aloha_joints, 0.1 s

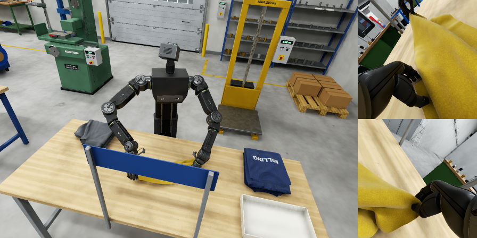R joints 63 49 -91 84 37 -38 58, 598 -261 84, 5 0 -100, 100 8 5, 1, tips 14 36 103, 17 51 105, 3 49 104, -11 45 102, -23 46 92. L joints 54 23 -79 54 90 -39 -44, 585 96 16, -2 3 -100, -48 87 4, 48, tips 13 -9 105, 18 -69 106, 3 -69 105, -10 -70 102, -23 -72 92. Torso joints 845. Base. Camera 1445 -180 1155, -80 16 -58, 14 99 7
[0.949, 0.402, -1.387, 0.945, 1.576, -0.681, -0.765, 0.59, 0.013, -0.009, 0.105, 0.018, -0.069, 0.106, 0.003, -0.069, 0.105, -0.010, -0.070, 0.102, -0.023, -0.072, 0.092, 1.091, 0.857, -1.597, 1.467, 0.638, -0.657, 1.008, 0.02, 0.014, 0.036, 0.103, 0.017, 0.051, 0.105, 0.003, 0.049, 0.104, -0.011, 0.045, 0.102, -0.023, 0.046, 0.092, 0.845, 0.000, 0.000, 0.000]

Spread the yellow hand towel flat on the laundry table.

[0.941, 0.394, -1.382, 0.928, 1.581, -0.677, -0.781, 0.58, 0.013, -0.010, 0.105, 0.018, -0.068, 0.106, 0.003, -0.068, 0.105, -0.010, -0.069, 0.102, -0.023, -0.071, 0.092, 1.091, 0.857, -1.597, 1.467, 0.639, -0.656, 1.008, 0.00, 0.015, 0.051, 0.095, 0.017, 0.039, 0.101, 0.003, 0.045, 0.102, -0.011, 0.045, 0.102, -0.023, 0.046, 0.092, 0.845, 0.000, 0.000, 0.000]
